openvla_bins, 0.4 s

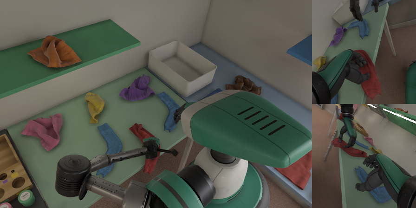R 146 95 1229, -40 67 63, -91 -17 -39, 71, tips 15 4 124, 21 89 125, 4 89 125, -13 90 122, -27 91 108. L -12 244 1146, -8 69 72, -12 71 -69, 30, tips 15 -24 124, 21 -70 125, 4 -69 125, -13 -69 121, -27 -72 109. Base. Camera 1015, 9 -68 -72

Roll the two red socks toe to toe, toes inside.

128 128 128 128 128 128 187 128 128 128 128 128 128 128 128 128 128 128 128 128 128 128 129 122 134 128 128 128 79 129 128 129 128 129 129 128 127 128 128 128 128 128 128 128 128 128 128
